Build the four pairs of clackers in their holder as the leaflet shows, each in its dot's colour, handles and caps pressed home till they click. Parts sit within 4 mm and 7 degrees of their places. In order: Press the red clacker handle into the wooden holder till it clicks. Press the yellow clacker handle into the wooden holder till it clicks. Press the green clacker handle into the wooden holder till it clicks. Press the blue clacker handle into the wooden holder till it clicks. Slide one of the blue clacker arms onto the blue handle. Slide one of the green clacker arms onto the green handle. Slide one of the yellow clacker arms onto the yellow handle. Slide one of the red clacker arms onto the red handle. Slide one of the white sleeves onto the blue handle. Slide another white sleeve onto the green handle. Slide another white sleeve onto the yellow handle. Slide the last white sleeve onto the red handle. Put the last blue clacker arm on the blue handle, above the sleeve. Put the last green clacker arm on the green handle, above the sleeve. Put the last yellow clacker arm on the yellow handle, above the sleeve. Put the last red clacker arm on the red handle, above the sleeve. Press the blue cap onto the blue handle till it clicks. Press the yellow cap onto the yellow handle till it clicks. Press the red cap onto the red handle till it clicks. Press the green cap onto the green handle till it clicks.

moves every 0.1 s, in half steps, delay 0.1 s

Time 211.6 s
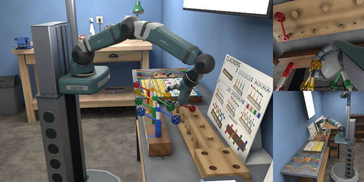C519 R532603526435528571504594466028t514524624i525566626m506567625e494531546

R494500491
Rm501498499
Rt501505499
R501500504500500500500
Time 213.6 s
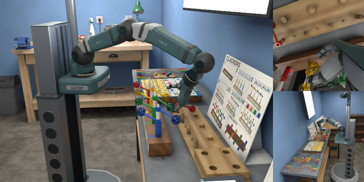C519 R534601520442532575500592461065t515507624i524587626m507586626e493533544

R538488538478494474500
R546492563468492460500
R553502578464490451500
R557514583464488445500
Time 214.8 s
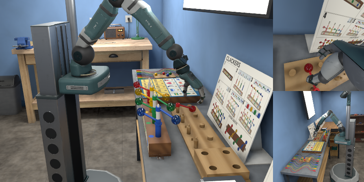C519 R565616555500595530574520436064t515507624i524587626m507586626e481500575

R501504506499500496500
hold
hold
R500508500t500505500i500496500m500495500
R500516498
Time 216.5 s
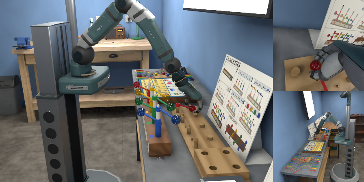C519 R566630556503596529575517436032t515521625i524569626m507566626e488506574

Ri500494500
Rt500503500i500498500m500497499
Rt501515498i499495498m500492498
R500498500t502524495i499492497m499488496
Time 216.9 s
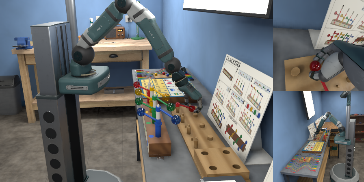C519 R566630556503596529575517436030t515520624i524565626m507565625e488506574

R500488500t502523494i499491497
R500476500t502523494i499489497m499488495
R496460501t502523494m500487495
R488446501
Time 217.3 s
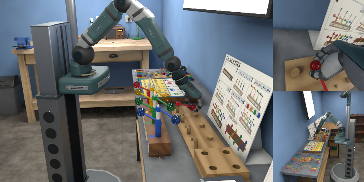C519 R566627556503596529575517436026t515523624i524565626m506564626e487505574

R470430503501500504500t502523493i498489496
R450422506502500508500t502524493
R436422509502500508500t502526492i497488496m499487494
R430424510501500506500t502528491i497486496m499485494
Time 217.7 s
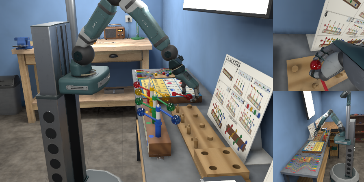C519 R559613557501596529574519436025t515524624i525564625m507563626e476496577

R427426511t503529490i497486495m499485493
R424430510500502502500
R424442510499506496500
R429456511500510490500
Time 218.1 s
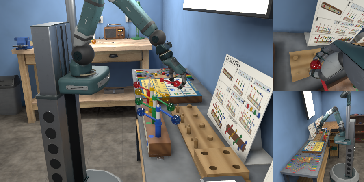C519 R544598559499596529573520435025t516524624i525564625m507563625e457486583

R445474511501512487500
R463488507502510489500
R482498502
R496500499500502498500
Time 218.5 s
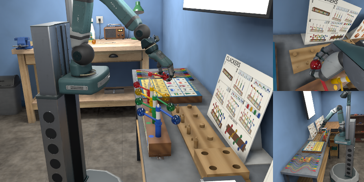C519 R532591561510595529569514429025t516524624i525564625m507563625e441483589

R500500500500500500500
hold
hold
R501504504497492505500
R502510510494482508500
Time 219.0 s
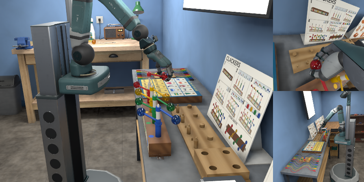C519 R532591561511595529569514429025t516524624i525564625m507563625e440483589

R503512514492478508500
R503512514492480508500
R502510508495488505500
R501510504
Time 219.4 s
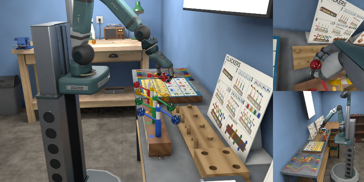C519 R532594563501597525578514439025t516524624i525564625m507563625e443483588

R500514502
R500516500500500500500
R500518500
R500520500
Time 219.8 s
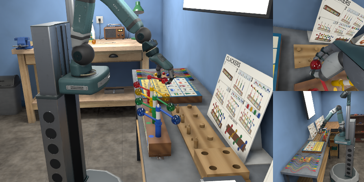C519 R532597564500597524579515440025t516524624i525564625m507563625e445483588

R500518500
R500516500
R500510500
hold
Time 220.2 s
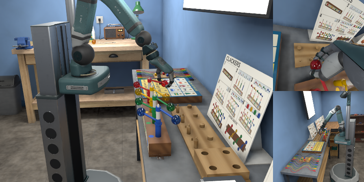C519 R532600564500597524579515440025t516524624i525564625m507563625e448484586

hold
hold
R497506497502504500500t501522494i498489497m499488495
R494512493504510499500t501517496i498492498m499490496
R494510485510522498500t500514497i498493498m499491497
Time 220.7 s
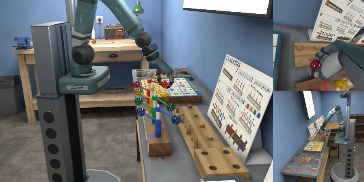C519 R532601564501597525578515439025t516524624i525564625m507563625e449484586

R494506477516536496500t500511498i498494498m500493497
R492504465524552496500t500509499i499495499m500494498
R488502458528562497500t500508499
R484502459530562503500t500507499i499496499m500495499
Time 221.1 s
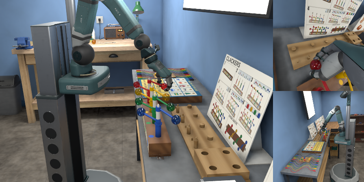C519 R531603560510593534561522424026t515523624i524565626m507563625e450484585

R484502465527554510500m500496499
R486502475521538511500t500507499
R490502486512522509500i499497499m500497499
R496500493505510505500t500506499
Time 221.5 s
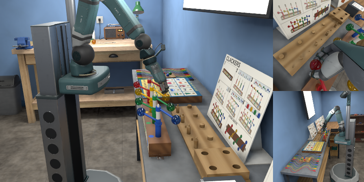C519 R529603553521587545526540412026t515522625i524565625m507562625e451485582

hold
hold
hold
R500500500t500503500i500499500m500499500
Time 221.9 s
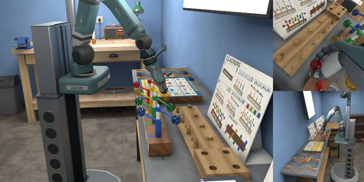C519 R528603552521586547522542412026t515522625i523565625m507562625e451485582

Rt500501500i501500500m500500501
Rt500498500i500502500m500502500
Rt500496500i500504500m500504500
Rt500491499i500511500m500514499
Rt500493499i500509500
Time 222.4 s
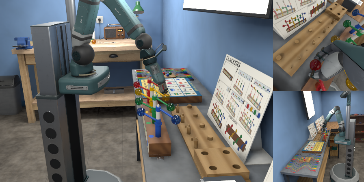C519 R528603552521586547522542412032t515519625i524568625m507565626e451485582

Rt500499500m500509500
hold
R497494497500502500500t500503500
R494484491
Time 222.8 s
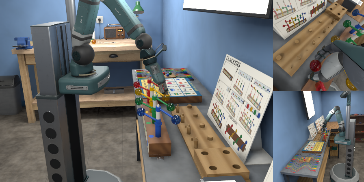C519 R528603552521586547522542412045t515516625i524576625m507576626e451485582

R497476488
R503470487498498500500
R520472497496486501500
R542474515492470500500
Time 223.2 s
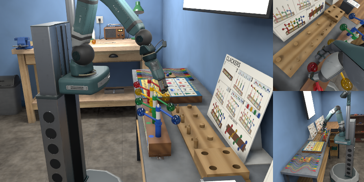C519 R528598550521586546522541412044t515517624i524576625m507577626e449484583

R555486541490458500500
R555498569490454500500
R544508592492454500500
R532516608494458501500
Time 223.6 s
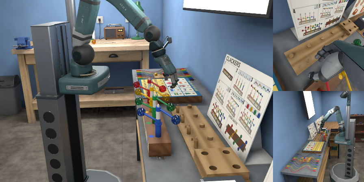C519 R538596560507590544548536420044t515517624i524576625m507577626e452485584

R517522615499464502500
R507526617501468504500
R503528616501470504500
R501528617501472504500
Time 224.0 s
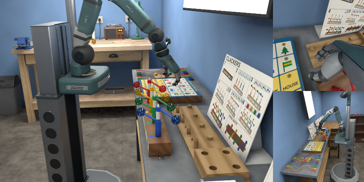C519 R541600582493590542567536435044t515517624i524576625m507577626e456486587

R500528613501472504500
R502526606499472504500
R502520588499476504500
R503514563500484502500
